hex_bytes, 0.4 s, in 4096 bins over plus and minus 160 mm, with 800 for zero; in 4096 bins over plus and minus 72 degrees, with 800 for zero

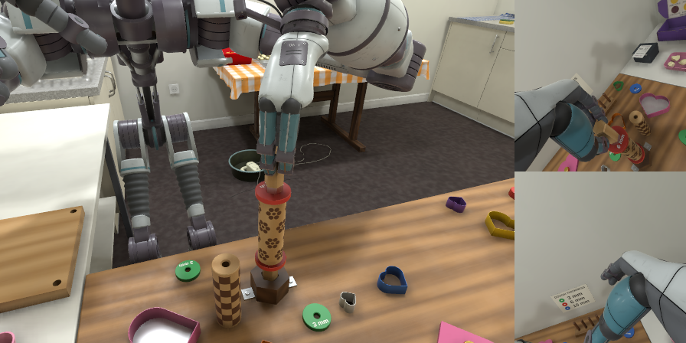R -198 72 324, 77 63 -11, -11 -4 -99, 119, tips 21 -14 152, 30 130 154, 6 130 155. L 36 239 418, 1 100 0, 15 -1 99, 18, tips 21 -39 153, 34 -80 155, 9 -74 153. Camera 539, 0 54 84, 100 -1 0

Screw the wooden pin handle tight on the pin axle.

7FF8027FF8008008000008008008008008008008008008008087FA7FB805804C82FDE8008008007FA8347F38008277F8
